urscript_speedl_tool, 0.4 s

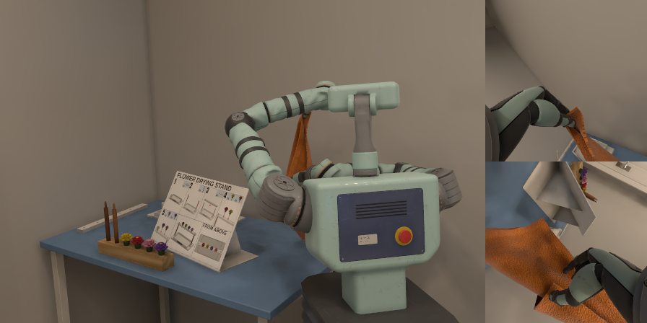R 205 469 1802, 25 31 92, -97 6 24, 24, tips 13 14 105, 13 64 106, 5 36 62. L 210 232 1816, -12 79 60, 35 60 -72, 0, tips 11 -35 106, 14 -48 107, 5 -38 52. Base. Camera 746, -1 21 98, 100 2 0

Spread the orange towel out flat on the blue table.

speedl(in_tool([-0.020, -0.036, 0.045, 0.44, -0.02, 0.00]), a=5) # right
rq_move(179) # right
set_thumb([0.000, 0.000, 0.000]) # right
set_index([0.000, 0.000, 0.000]) # right
set_middle([0.000, 0.000, 0.000]) # right
speedl(in_tool([-0.001, 0.000, 0.000, 0.00, 0.00, 0.00]), a=5) # left
rq_move(255) # left
set_thumb([0.000, 0.000, 0.000]) # left
set_index([0.000, 0.000, 0.000]) # left
set_middle([0.000, 0.000, 0.000]) # left
set_base([0.000, 0.000, 0.000])
